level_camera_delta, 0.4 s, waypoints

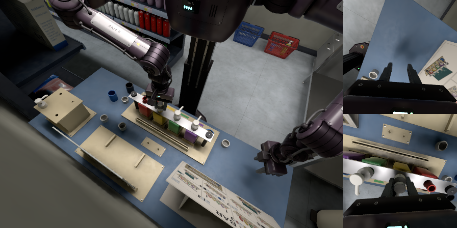R -24 585 411, 0 100 1, -97 0 23, 32. L 383 622 161, 0 100 0, -14 0 -99, 41. Base. Camera 719, 4 84 54, 100 -4 0

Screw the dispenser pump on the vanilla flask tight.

R500500500500501500513 L500500500 B500500500
